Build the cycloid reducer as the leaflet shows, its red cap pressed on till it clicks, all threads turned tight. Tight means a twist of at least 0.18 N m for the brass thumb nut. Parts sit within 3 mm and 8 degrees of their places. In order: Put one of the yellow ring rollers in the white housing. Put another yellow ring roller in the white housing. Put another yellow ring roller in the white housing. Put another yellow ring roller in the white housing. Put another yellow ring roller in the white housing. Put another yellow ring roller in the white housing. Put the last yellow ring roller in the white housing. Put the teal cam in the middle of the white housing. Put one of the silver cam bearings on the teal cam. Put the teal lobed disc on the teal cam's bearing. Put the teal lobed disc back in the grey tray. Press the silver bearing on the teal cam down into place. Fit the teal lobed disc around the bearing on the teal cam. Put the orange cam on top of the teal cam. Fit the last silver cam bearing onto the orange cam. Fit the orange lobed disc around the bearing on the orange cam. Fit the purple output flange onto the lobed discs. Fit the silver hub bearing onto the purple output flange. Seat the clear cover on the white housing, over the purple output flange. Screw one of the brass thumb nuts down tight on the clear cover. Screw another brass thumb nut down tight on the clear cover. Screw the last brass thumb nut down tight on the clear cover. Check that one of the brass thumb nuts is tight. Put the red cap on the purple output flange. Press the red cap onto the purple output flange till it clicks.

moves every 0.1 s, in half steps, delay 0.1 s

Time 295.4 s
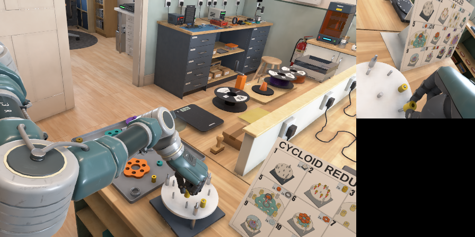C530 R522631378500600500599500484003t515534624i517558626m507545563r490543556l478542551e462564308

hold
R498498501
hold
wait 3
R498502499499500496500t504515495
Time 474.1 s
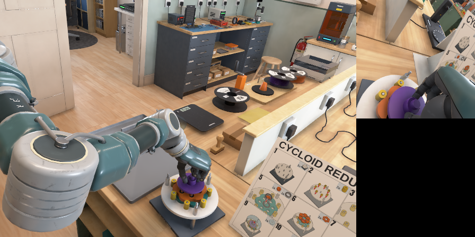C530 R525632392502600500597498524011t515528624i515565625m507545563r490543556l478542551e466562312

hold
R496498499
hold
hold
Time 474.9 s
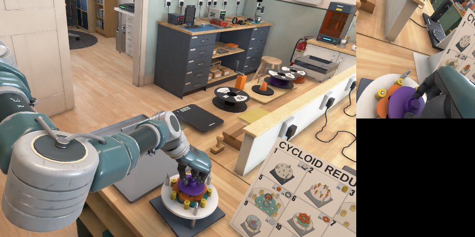C530 R525633391502600500597498524011t515528624i515565625m507545563r490543556l478542551e466562312

R498504499
R496506499
R496504499
R496504501
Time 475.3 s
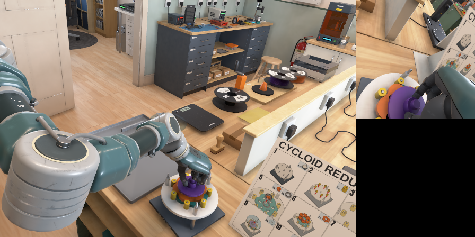C530 R525635391502600500597498524011t515528624i515565625m507545563r490543556l478542551e466562312

R498504501
R498504499
R498504499
R498504499
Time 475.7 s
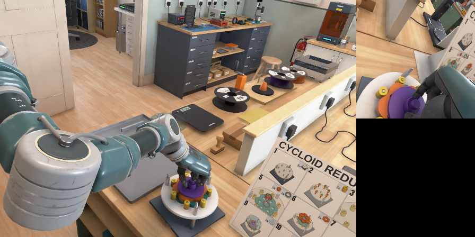C530 R525636391502600500597498524011t515528624i515565625m507545563r490543556l478542551e467562313

hold
hold
Rt502516496i503484495
Rt500505499i501494499
Rt500499500i500501500
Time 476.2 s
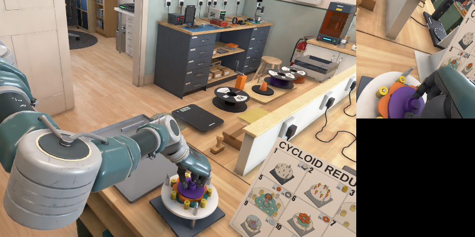C530 R526636391502600500597498524011t515528624i515565625m507545563r490543556l478542551e467562313

Rt500499500
Rt500498500i500502500
Rt500498500i500502500
Rt500494500i500506500m500500502r500499501l500499501
Rt500492500i500506500m500499505l500500503
R496498501t500492500m500500506r500498506l500499504
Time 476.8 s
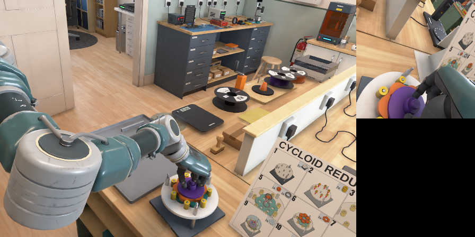C530 R526636391502600500597498524017t515525624i515569626m507545564r490543556l478542551e467562313

Rt500493500m499500506r500499504l501498506
Rm499500505r500498507
R498498499t500501500m500499504l501500502
Rt500503500m500500502l501500502
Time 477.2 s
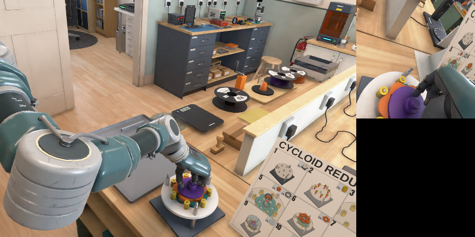C530 R525636391502600500597498524028t515517624i515574626m506544571r490541562l478540557e467562313

Rm500500502r500500502e493506496
R498494501
R498484501
R496474501
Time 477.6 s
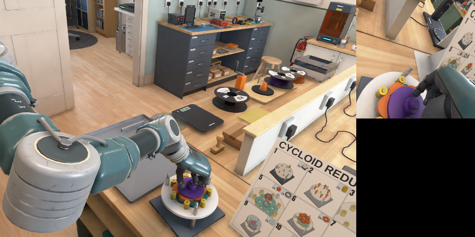C530 R526636391502600500597498524025t515519624i515574626m506544574r490540566l479540559e466563312

R496466501
R496466501
R498476499
hold
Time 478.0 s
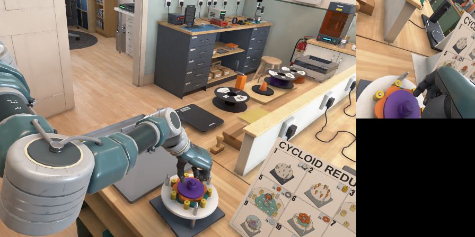C530 R525630391502600500597498524025t515519624i515574626m506544574r490540566l479540559e465563311

hold
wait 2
Rt500497501i500504501
Rt500488502i499515501
Rt500477501i500525500
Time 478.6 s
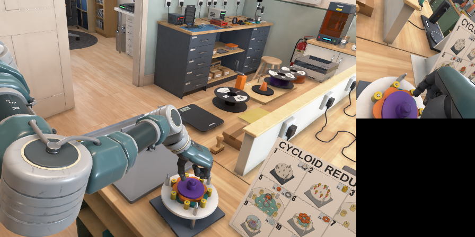C530 R526629391502600500597498524026t515519624i515575626m506544574r490540566l479540559e465563311

Rt500473498i500525497
Ri501516497
hold
Rt500496499
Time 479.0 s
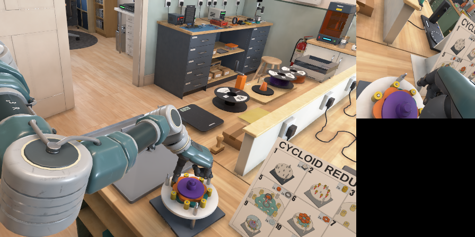C530 R526629391502600500597498524066t515491624i515601625m506544574r490540566l479540559e465563311

hold
R495496503t501502501i500494502
R491480510500502500500t500508501i499488501
R486466525500504500500t500512501i500485500
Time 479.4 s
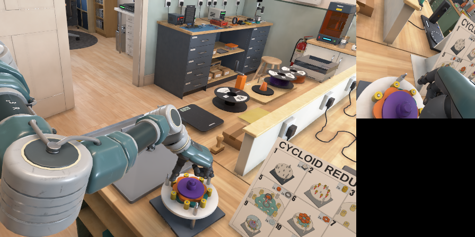C530 R525628391502600500597498524069t515489623i515602625m506544574r490540566l479540559e465563311

R474480553500510500500t500512500i500489496
R460504580500516500500t500510497i500490489
R452524592499518502500t500511491i500490484
R452532594499518502500t501512483i500497492
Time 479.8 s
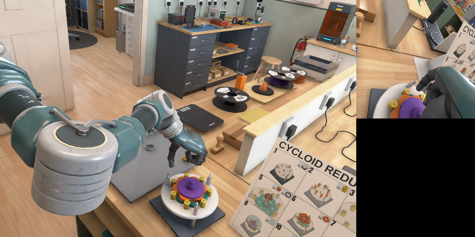C530 R519626403502600500599498516044t515505623i515583618m506544574r490540566l479540559e472561318

R452536592500518500500i501497493e572480611
R450536592500518500500t500503500i501496497e567484622
R450534592500518500500t499498502i501498497e557490625
R450534592500518500500t500501498i500500499e546500628
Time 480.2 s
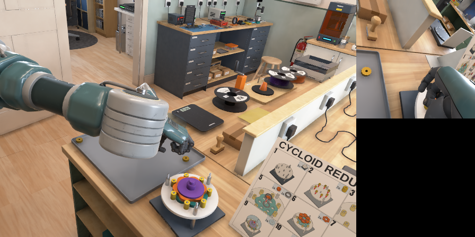C530 R510634423501600500600499503031t516514612i516577608m506544574r490540566l479540559e488557340

R450534594502518501500t500501496
R452534594502518501500t500501496
R450536592499518502500
R451536590499518502500
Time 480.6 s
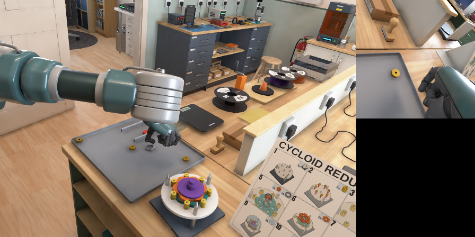C530 R500642442500600500599500490031t516515608i516578608m506544574r490540566l479540559e495559368

R451538588502518501500
R455540583502516501500
R466544561500512500500
R479542538500506500500
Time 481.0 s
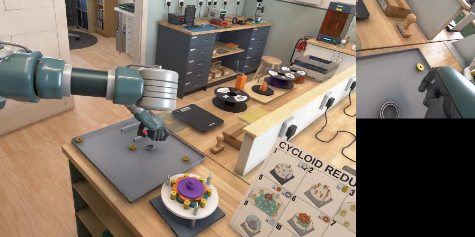C530 R490650460499600500598501478031t516515607i516578608m506544574r490540566l479540559e494566392

R492528514
R497510503
hold
hold
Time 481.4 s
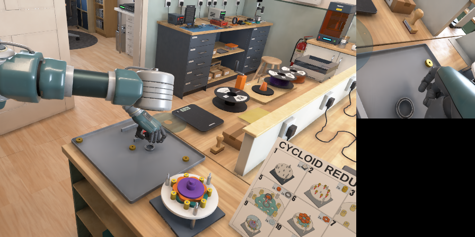C530 R489655463499600500597501476031t516515607i516578608m506544574r490540566l479540559e492570399

R498512501
R498528499
R499538498500502500500
R499536498
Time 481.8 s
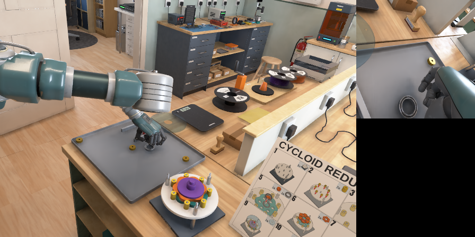C530 R489659463499600500597501476031t516515607i516578608m506544574r490540566l479540559e491572400

R498530499
R498520499
R498510499
hold
